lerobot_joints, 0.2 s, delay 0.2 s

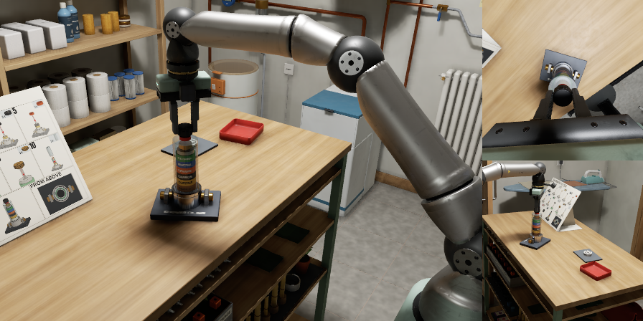R joints 10 42 27 53 -18 88 -133, 675 23 215, 0 0 -100, -58 -81 0, 32. Torso joints 463. Camera 14 778 651, 49 -74 -46, -82 -57 3
{"j1.pos": 10.3, "j2.pos": 42.1, "j3.pos": 27.0, "j4.pos": 53.0, "j5.pos": -17.8, "j6.pos": 88.3, "j7.pos": -133.4, "grip.pos": 29, "t1.pos": 463.4}

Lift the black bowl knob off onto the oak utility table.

{"j1.pos": 11.1, "j2.pos": 42.5, "j3.pos": 29.1, "j4.pos": 52.0, "j5.pos": -19.2, "j6.pos": 89.2, "j7.pos": -145.0, "grip.pos": 21, "t1.pos": 463.4}
